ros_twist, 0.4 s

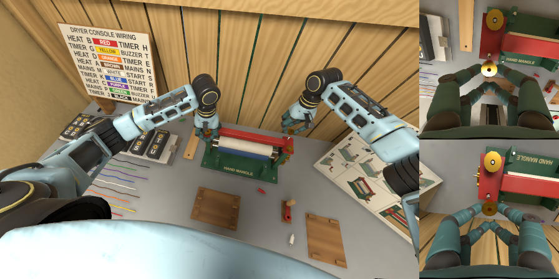R 581 -208 1038, 0 0 -100, -14 99 0, 21, tips 19 -18 131, 19 19 131, -19 6 130, -19 -5 130. L 463 111 1038, 1 0 -100, 14 -99 0, 20, tips 18 18 131, 19 -18 131, -19 -5 131, -19 6 131. Base. Camera 121 17 1549, 53 13 -84, 24 -97 0

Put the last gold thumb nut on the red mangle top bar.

right_twist: {linear: {x: -0.020, y: -0.006, z: -0.010}, angular: {x: -0.01, y: 0.02, z: 0.00}}
right_gripper: {position: 0.006}
right_thumb: {thumb_x: 0.000, thumb_y: 0.000, thumb_z: 0.000}
right_index: {index_x: 0.000, index_y: 0.000, index_z: 0.000}
right_middle: {middle_x: 0.000, middle_y: 0.000, middle_z: 0.000}
right_ring: {ring_x: 0.000, ring_y: 0.000, ring_z: 0.000}
left_twist: {linear: {x: 0.022, y: 0.001, z: -0.009}, angular: {x: 0.01, y: -0.03, z: 0.00}}
left_gripper: {position: 0.005}
left_thumb: {thumb_x: 0.000, thumb_y: 0.000, thumb_z: 0.000}
left_index: {index_x: 0.000, index_y: 0.000, index_z: 0.000}
left_middle: {middle_x: 0.000, middle_y: 0.000, middle_z: 0.000}
left_ring: {ring_x: 0.000, ring_y: 0.000, ring_z: 0.000}
cmd_vel: {linear: {x: 0.000, y: 0.000}, angular: {z: 0.000}}
